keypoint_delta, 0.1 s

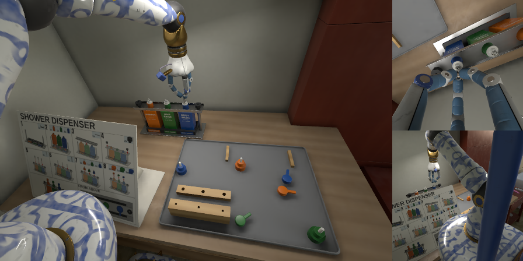R -79 348 586, -2 100 5, -41 -5 91, 6, tips 0 -10 146, 11 6 146, -9 6 146. Base. Camera 538, -6 68 73, 100 9 0

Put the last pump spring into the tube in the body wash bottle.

R500503500497499506502500495t500502499i498498499m502499499 B500500500
